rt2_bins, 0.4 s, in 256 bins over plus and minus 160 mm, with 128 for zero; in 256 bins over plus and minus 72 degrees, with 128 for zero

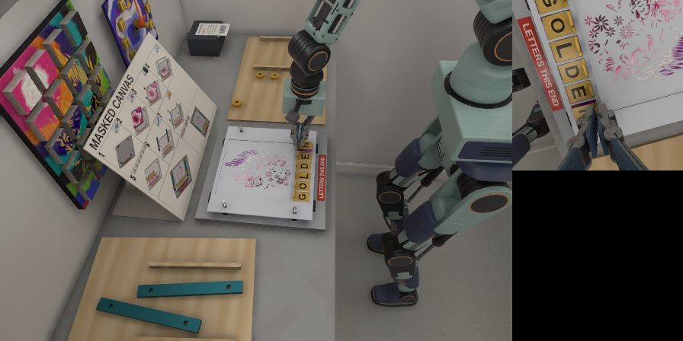R 442 64 73, 4 -7 -100, 100 -2 5, 3. Base. Camera 435 742 799, 12 -61 -78, -99 -11 -6

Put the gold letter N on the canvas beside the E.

0 127 129 124 128 128 128 255 128 128 128
